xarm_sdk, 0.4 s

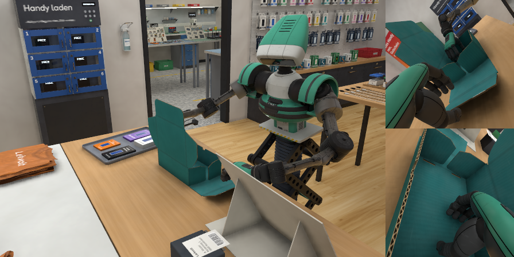R 595 -98 17, 1 0 -100, 33 94 1, 51, tips 14 13 124, 21 79 125, 4 80 125, -12 80 121, -27 82 109. L 578 240 69, 17 -47 -86, -9 87 -49, 36, tips 15 -21 124, 20 -73 125, 4 -72 126, -12 -73 122, -28 -75 109. Base. Camera 1305 1065 706, -52 -78 -35, -83 56 -2
right.set_servo_cartesian([595.1, -98.3, 17.0, 179.7, 0.3, 160.7])
right.set_gripper_position(455)
right.move_thumb(14.4, 13.1, 123.9)
right.move_index(21.0, 79.3, 125.0)
right.move_middle(4.4, 79.7, 125.0)
right.move_ring(-12.0, 79.6, 121.1)
right.move_little(-27.3, 81.9, 109.1)
left.set_servo_cartesian([578.0, 239.8, 68.7, -150.3, 6.0, -170.4])
left.set_gripper_position(322)
left.move_thumb(14.9, -21.0, 123.9)
left.move_index(20.5, -72.6, 125.4)
left.move_middle(4.0, -72.3, 125.6)
left.move_ring(-12.5, -72.9, 121.9)
left.move_little(-27.7, -74.5, 109.2)
base.move(0.0, 0.0, 0.0)

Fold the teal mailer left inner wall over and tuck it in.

right.set_servo_cartesian([594.3, -100.1, -0.2, 179.5, -0.1, 160.8])
right.set_gripper_position(429)
right.move_thumb(16.3, 15.9, 125.0)
right.move_index(21.0, 79.8, 125.2)
right.move_middle(3.5, 78.8, 125.9)
right.move_ring(-12.0, 79.7, 121.1)
right.move_little(-27.4, 81.5, 109.1)
left.set_servo_cartesian([580.1, 231.1, 47.3, -147.0, 6.1, -169.6])
left.set_gripper_position(195)
left.move_thumb(14.9, -30.7, 124.2)
left.move_index(20.7, -65.4, 125.4)
left.move_middle(4.0, -65.1, 125.6)
left.move_ring(-12.5, -65.8, 122.0)
left.move_little(-27.8, -68.4, 109.2)
